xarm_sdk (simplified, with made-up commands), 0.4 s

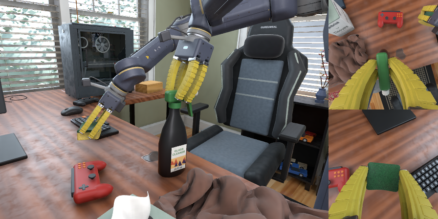R 769 -353 84, 59 -11 -80, -17 -99 1, 74. L 530 -160 225, 33 9 -94, 24 -97 0, 24. Camera 729 346 355, -29 -91 -29, -95 30 3
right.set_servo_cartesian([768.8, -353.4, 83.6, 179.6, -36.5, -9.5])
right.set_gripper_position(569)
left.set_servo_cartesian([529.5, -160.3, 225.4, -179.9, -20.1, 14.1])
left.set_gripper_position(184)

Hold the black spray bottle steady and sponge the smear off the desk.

right.set_servo_cartesian([708.7, -325.0, 84.8, 180.2, -36.0, 7.9])
right.set_gripper_position(556)
left.set_servo_cartesian([529.6, -160.5, 224.4, -179.9, -20.1, 14.1])
left.set_gripper_position(123)
